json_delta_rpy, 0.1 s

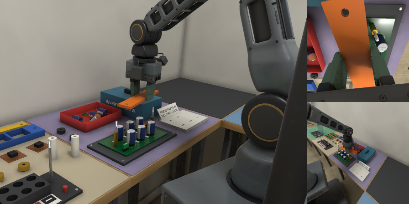R 460 64 128, 1 -1 -100, -88 -47 0, 39. Base. Camera -208 537 378, 75 -58 -32, -59 -80 7

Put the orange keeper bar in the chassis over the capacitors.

{"arm": {"position": {"x": -13.0, "y": 11.7, "z": -1.6}, "rotation": {"roll": -0.1, "pitch": 0.0, "yaw": -3.6}, "grip": 0.31}}
